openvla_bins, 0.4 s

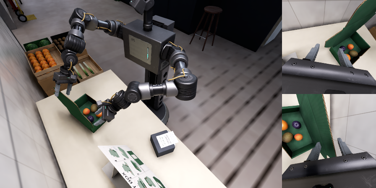R -445 -4 829, -34 88 32, -50 12 -86, 56. L -243 134 808, -74 51 43, -14 -75 65, 61. Base. Camera 921, 1 -66 -75

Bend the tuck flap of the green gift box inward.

128 128 128 128 128 128 129 128 128 128 128 128 128 142 128 128 128
